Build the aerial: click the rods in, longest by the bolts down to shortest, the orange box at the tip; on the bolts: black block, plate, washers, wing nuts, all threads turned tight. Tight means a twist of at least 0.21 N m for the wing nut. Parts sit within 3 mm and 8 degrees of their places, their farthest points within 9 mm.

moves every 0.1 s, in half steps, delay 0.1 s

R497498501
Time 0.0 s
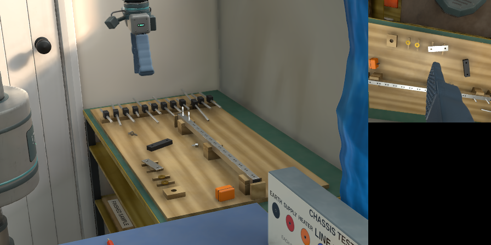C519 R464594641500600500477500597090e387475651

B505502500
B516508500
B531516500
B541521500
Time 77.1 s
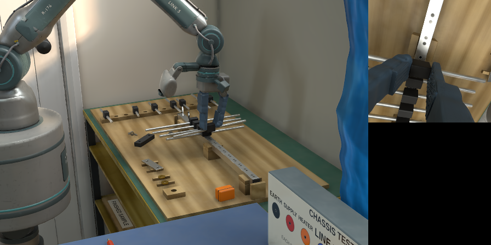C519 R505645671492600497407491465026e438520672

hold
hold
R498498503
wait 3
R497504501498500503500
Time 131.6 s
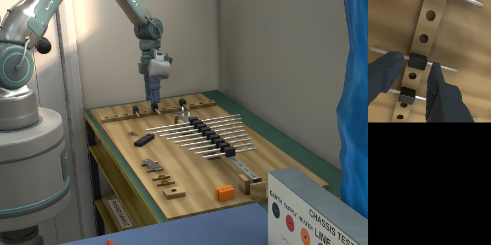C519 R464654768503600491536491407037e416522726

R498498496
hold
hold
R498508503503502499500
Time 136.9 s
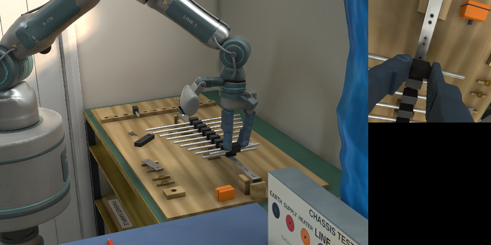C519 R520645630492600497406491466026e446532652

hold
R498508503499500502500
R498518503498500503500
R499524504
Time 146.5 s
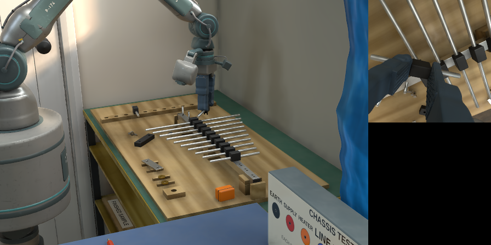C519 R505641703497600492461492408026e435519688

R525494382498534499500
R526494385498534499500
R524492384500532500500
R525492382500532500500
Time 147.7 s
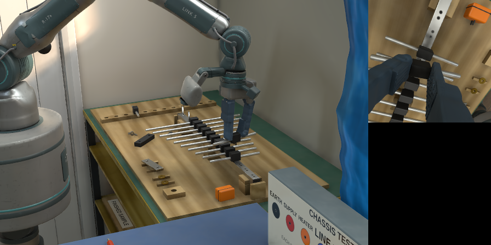C519 R521639630492600497410491458026e445530653

R504532472498508499500
R499524497498502499500
hold
hold
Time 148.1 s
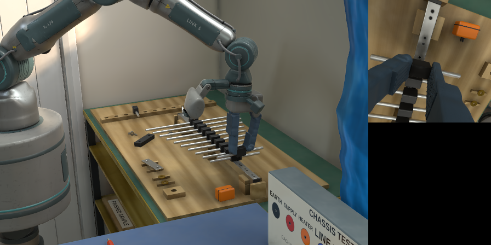C519 R523645622492600497406491466026e448536648

hold
hold
hold
R497498505
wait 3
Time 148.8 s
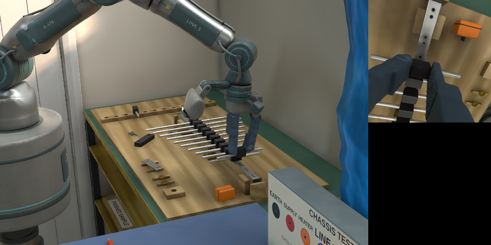C519 R523645622492600497406491466026e448536648

R499508502499500502500
R499520502499498504500
R498524503
R497518501499500502500
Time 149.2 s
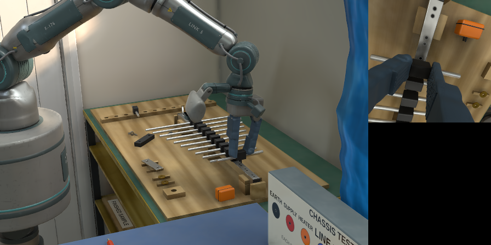C519 R523648622490599497407489465026e449537648

R494518501
R496526502
R496528502
R496530502
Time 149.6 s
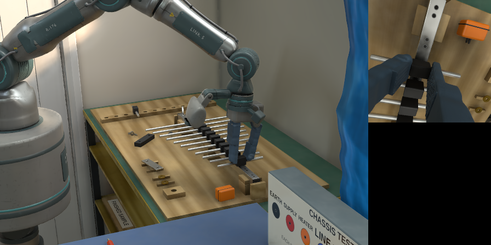C519 R523651622490599496407489466026e451540648

R496532502
R496530502
R496520502
R496508502
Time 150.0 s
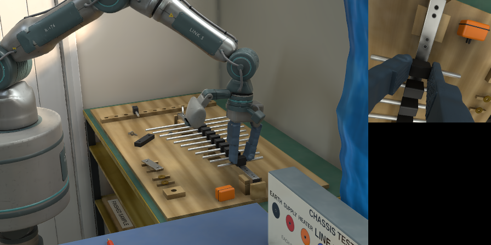C519 R523651622490599496407489466026e451541648

R496498502
R496488502
hold
R496486502
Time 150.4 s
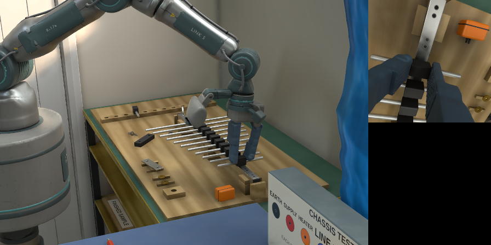C519 R523651622489599496407488466026e451540648

hold
hold
hold
R499500502
R499504502502498501511
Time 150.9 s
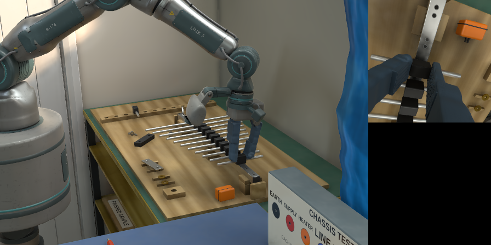C519 R523650622490599496407489466026e450539648

R496504502
hold
hold
R499496502
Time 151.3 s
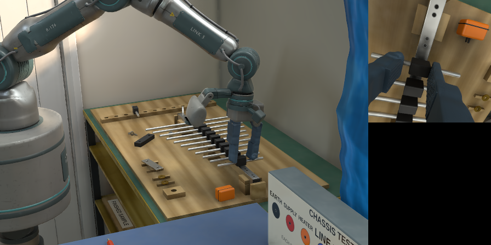C519 R523650622489599496407489465037e451540648

R498478503
R493460510500498500500
R477456538501490498500
R458472571501480498500
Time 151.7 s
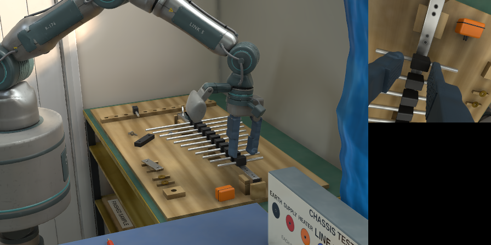C519 R523646624489599496407489464037e449538648

R447486594501472498500
R443496601501468498500
R443500601503468499500
R441500600503470499500
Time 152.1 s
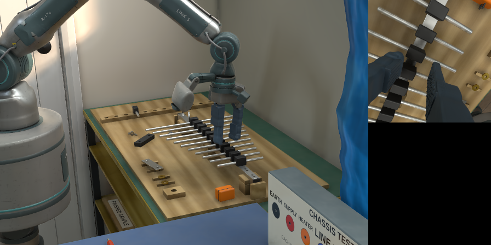C519 R513644642492600495416490447037e443526657

R443500601503470499500
R443500601503470499500
R443500601502470501500
R441500600502470501500
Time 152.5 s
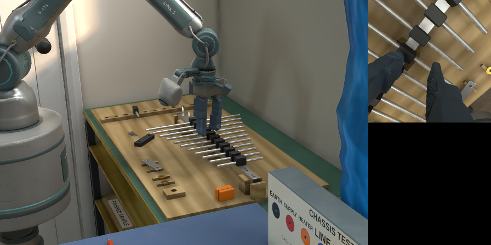C519 R503645659493600495427492432037e436518667

R443502601501470498500
R443502601501470498500
R443502601503470499500
R443500601502468501500
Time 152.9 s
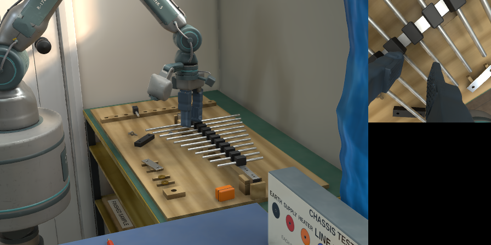C519 R490646682496600493445492417037e430513678

R441502600502470501500
R443500601502470501500
R444502599503470499500
R444502599501470498500
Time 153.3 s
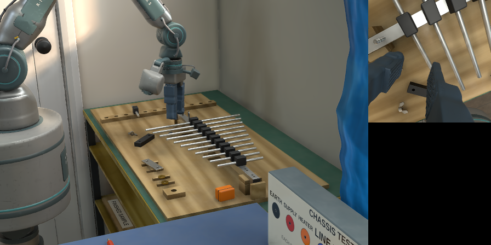C519 R479646702497600493464492407037e424510688

R442502598500470500500
R442500598502470501500
R444502599502470501500
R444502599502470501500
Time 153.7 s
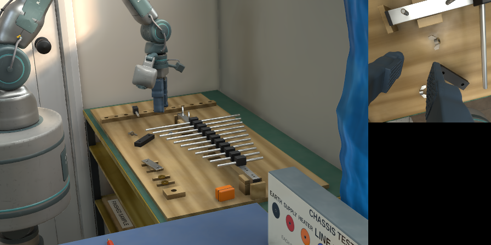C519 R468647722499600492484492402037e418509698

R444502599500468500500
R444502599500468500500
R444502599502470501500
R445502598502470501500
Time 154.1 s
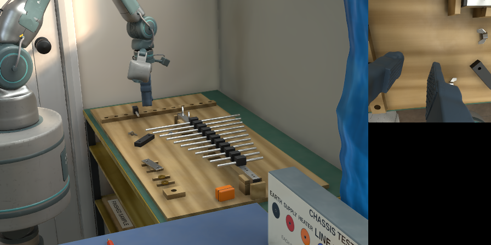C519 R459648740501600491504491400037e412509709

R446506592502472501500
R450512582500474500500
R468524556502484501500
R485532526502492501500
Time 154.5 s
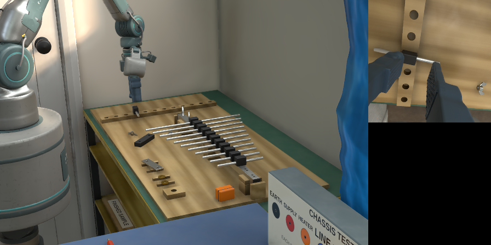C519 R447650761503600491525490404037e407512719

R498524503
hold
hold
hold
